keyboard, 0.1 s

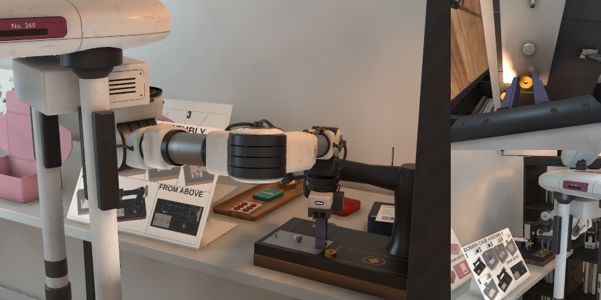R 208 583 1417, 0 100 0, 26 0 97, 24. Base. Camera 1505, 0 26 97, 100 0 0

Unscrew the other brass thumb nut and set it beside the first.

> z15
